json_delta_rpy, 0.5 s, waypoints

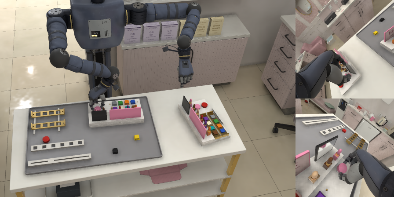R 427 -70 51, 15 -1 -99, 20 -98 4, 19, tips 15 23 124, 15 69 125, 7 45 63, -10 43 55, -22 42 51. L 460 390 198, 1 0 -100, -100 10 -1, 21, tips 15 -22 124, 15 -72 125, 6 -44 74, -10 -40 66, -21 -39 60. Base. Camera 1764 -155 1468, -68 19 -71, 22 97 5

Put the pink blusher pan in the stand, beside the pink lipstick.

{"right": {"position": {"x": -0.2, "y": -1.2, "z": -6.0}, "rotation": {"roll": 0.0, "pitch": 0.0, "yaw": -0.4}, "grip": 0.04, "thumb": {"thumb_x": 0.8, "thumb_y": 11.7, "thumb_z": -2.6}, "index": {"index_x": 1.9, "index_y": -11.2, "index_z": -2.5}, "middle": {"middle_x": 0.0, "middle_y": 0.0, "middle_z": -0.1}, "ring": {"ring_x": -0.1, "ring_y": 0.3, "ring_z": -0.2}, "little": {"little_x": 0.7, "little_y": -0.9, "little_z": 0.7}}, "left": {"position": {"x": -0.3, "y": 0.0, "z": -0.2}, "thumb": {"thumb_x": 0.2, "thumb_y": -0.3, "thumb_z": 0.0}, "index": {"index_x": -0.1, "index_y": 1.1, "index_z": -0.1}, "middle": {"middle_x": 0.0, "middle_y": -0.2, "middle_z": 0.3}, "ring": {"ring_x": -0.1, "ring_y": 0.3, "ring_z": -0.7}, "little": {"little_x": 0.3, "little_y": 0.0, "little_z": 0.0}}}
